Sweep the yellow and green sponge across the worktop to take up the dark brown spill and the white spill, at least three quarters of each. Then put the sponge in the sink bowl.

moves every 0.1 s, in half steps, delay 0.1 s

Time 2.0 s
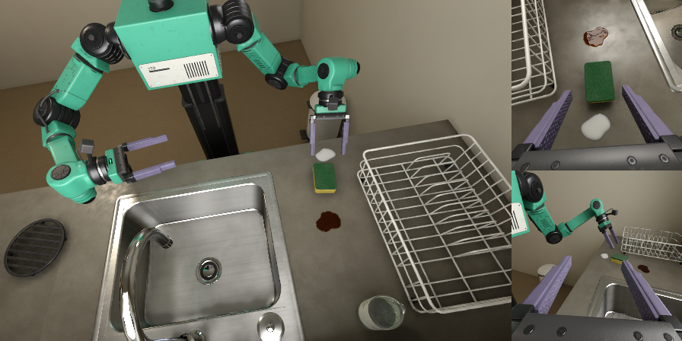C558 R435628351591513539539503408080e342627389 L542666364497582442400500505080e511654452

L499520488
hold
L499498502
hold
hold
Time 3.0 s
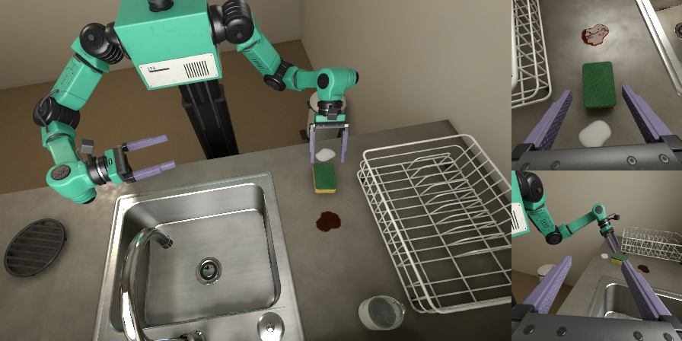C558 R435628351591513539539503408080e342627389 L542670362497582443400500504080e510655451

L499498502
hold
L500500500
L499506497
L496514494
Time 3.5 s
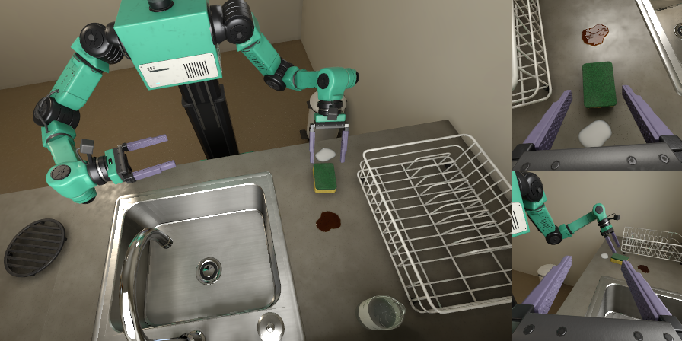C558 R435628351591513539539503408080e342627389 L542670362497582443400500504080e510655451

L495526487
L495538481
L494544478
L496540479
L497530486
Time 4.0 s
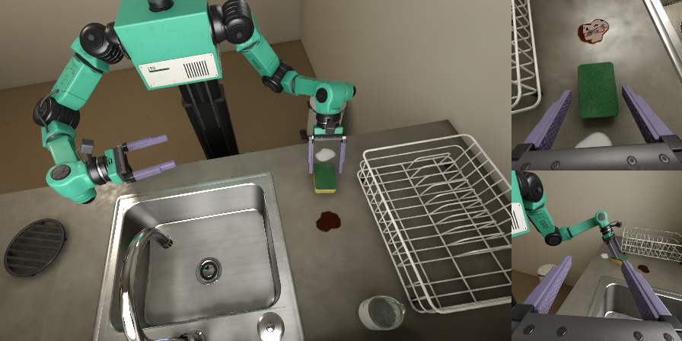C558 R435628351591513539539503408080e342627389 L541679357497582443400500505080e508656450

L497518492
Le492504492
hold
L499498502
L499498502500500500460
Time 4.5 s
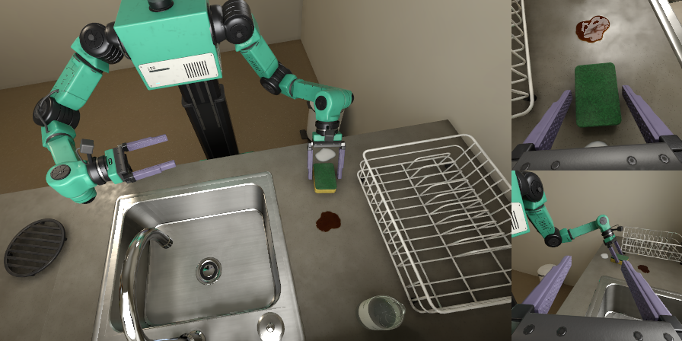C558 R435628351591513539539503408080e342627389 L540683355497582443400500505080e506657448

L499498502500500500460
L499498502500500500460
L499498502500500500462
hold
L499504502500500500493
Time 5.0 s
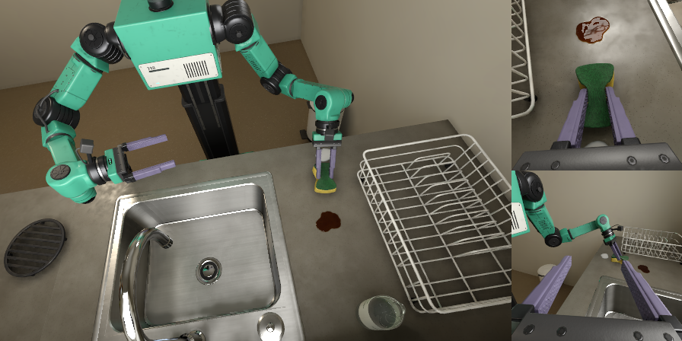C558 R435628351591513539539503408080e342627389 L540682355497582442400500505028e507657448

hold
hold
hold
hold
L497508488502500501509
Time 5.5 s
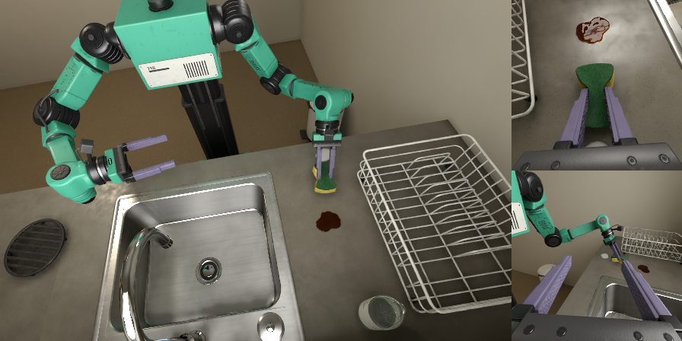C558 R435628351591513539539503408080e342627389 L540682355498582442400500505025e506657448

L491512470
L485512445
L483510425500500500504
L481508413e502494431
L484506412e497490427
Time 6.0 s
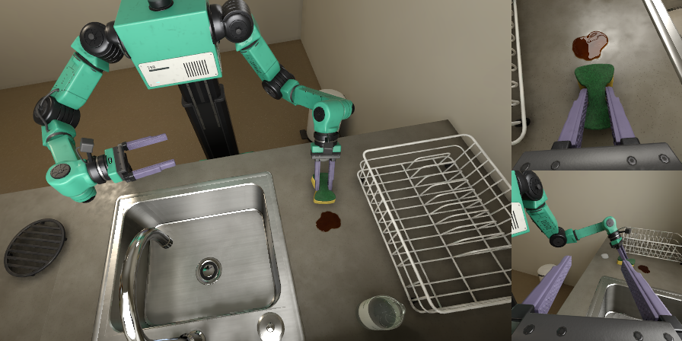C558 R435628351591513539539503408080e342627389 L538683343497582443400500505025e508656440

R500500500 L486506411500500500508e504482430
L493506412e517472436
L499506417e520466439
L507506429498500499505e520464445
L525506458e517470466
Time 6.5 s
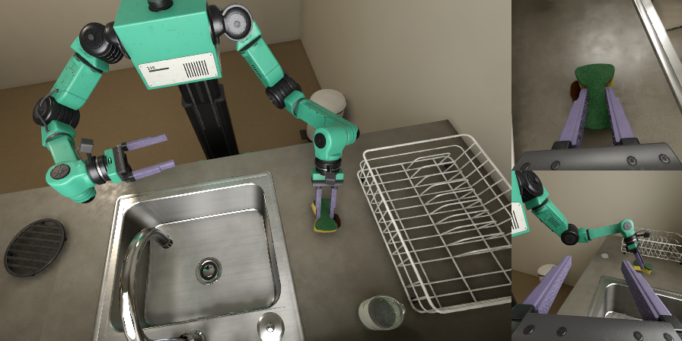C558 R435628351591513539539503408080e342627389 L536683320497582443400500505027e511650422

L538506493498498499507
L533506534500498500500
L522506569
L516508588
R502498505 L514508593e503522573
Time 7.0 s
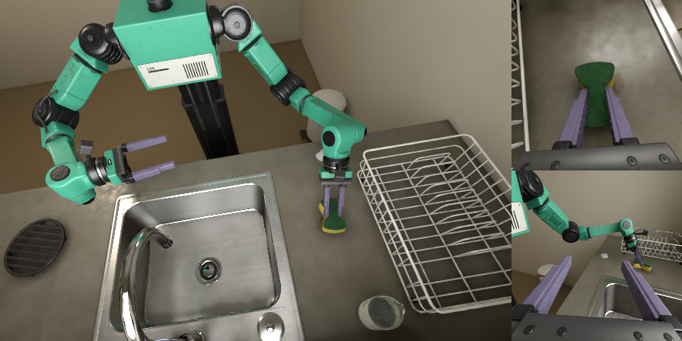C558 R435628350591513539539503408080e342627389 L542683325498581441400500504026e515648424

L511508594e497518571
L512508593e497512571
L515510591e496506570
L515510591e492504568
L515510591e486502566
